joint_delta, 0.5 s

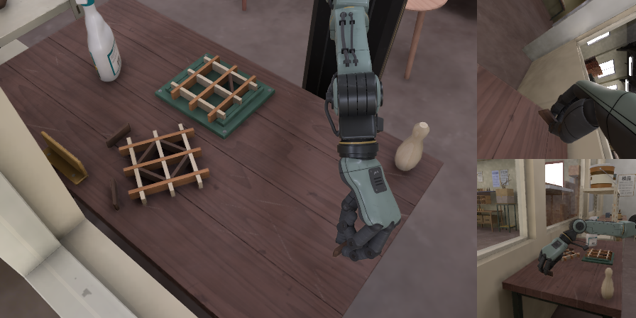R joints -24 13 84 11 -50 -52, 644 280 82, 43 -14 -89, 43 90 6, 3, tips 19 45 148, 31 66 150, 9 68 149, -14 49 73. Torso joints 719. Base. Camera 1016 297 777, -50 -33 -80, -53 85 -2

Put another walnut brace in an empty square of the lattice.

R604393674532421463497t504530487i496485493m499486493r500502495 B500500500
